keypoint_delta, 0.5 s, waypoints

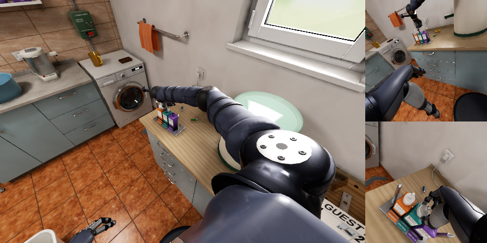R -103 615 695, -6 100 3, 47 0 88, 15, tips 8 24 125, 21 64 125, 6 44 69, -10 41 62, -21 40 56. L -262 629 18, 33 94 7, -7 10 -99, 96, tips 15 12 123, 21 -106 124, 4 -106 125, -13 -107 122, -28 -104 102. Base. Head -44 47. Camera 775, 0 73 68, 100 0 0

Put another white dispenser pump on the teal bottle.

R500500500496499493503499506t507495499i494507500m500500499r500500500l500500500 L500500500 B500500500
